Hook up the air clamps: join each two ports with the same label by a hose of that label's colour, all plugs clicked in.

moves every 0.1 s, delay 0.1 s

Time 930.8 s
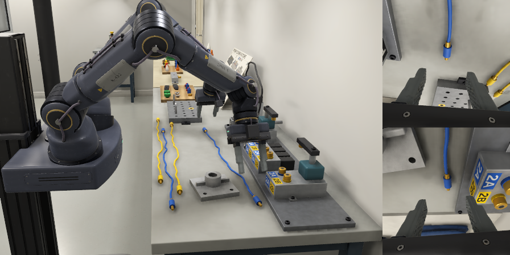C519 R546607469511587451598500521055e480515465 L519607599490586549402500480056e466506586

R503514489 L497513508500499500472
R504522485500501500500 L496522511
R503525485 L496527511
R501525491 L497528508
R500521497 L499524503
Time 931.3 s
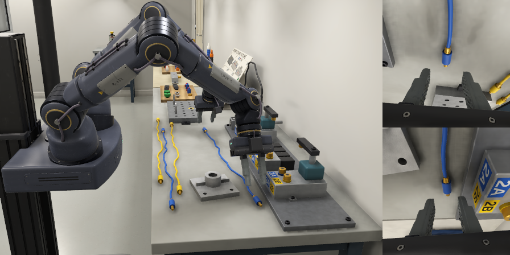C519 R547617462510587451598500520026e484521463 L518618603489586549402499479030e471511587

R499516500 L499517500
R498512500 L499510500
R498508500 L499506501
R499504501 L499503501
hold
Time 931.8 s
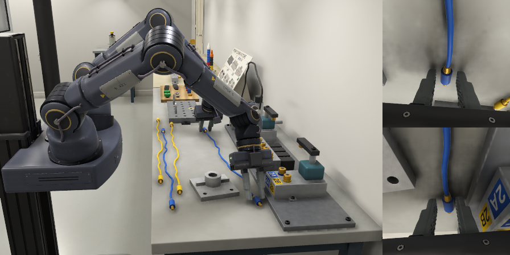C519 R547625462510587451598500520026e486524464 L518625604489586549402500479028e474514586

hold
R499499500500500500474 L499499500500500500472
hold
hold
hold
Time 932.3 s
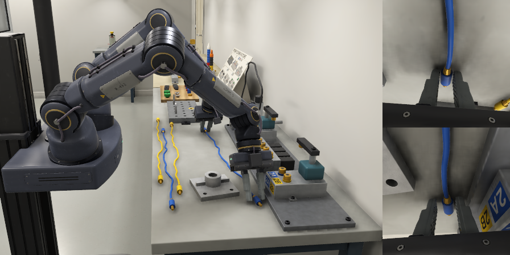C519 R547625462510587451598500520020e486525464 L518625604489586549402500479014e474515586

hold
hold
L499500500
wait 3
R499490502 L499492499499500499500
R497479503 L500482498
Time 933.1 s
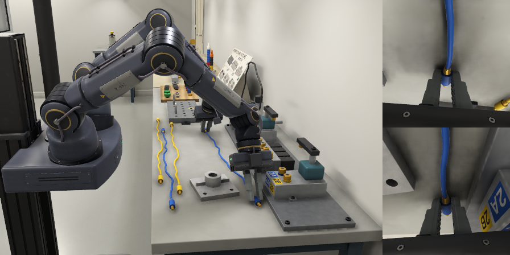C519 R547625462510587451598500520014e486524464 L518625604489586549402500479013e473514586

R492468506503503500500 L500470496497498499500
R487462508507506500500 L500464495494495498500
R483461510511509500500e479479485 L501462495490493497500
R478465510513511501500 L501464496488491496500
R477468511514512501500 L500467496487489495500
